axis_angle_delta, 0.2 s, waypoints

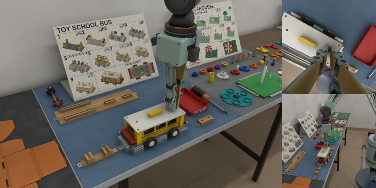R 412 -554 108, 0 -1 -100, -92 -38 0, 7. Base. Camera 860 -19 579, -44 -72 -54, -86 51 2

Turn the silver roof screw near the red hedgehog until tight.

position: 0.0 0.1 0.0; rotation: 0.02 0.00 -1.00 21.0; gripper: 0.0
base: 0.0 0.0 0.0
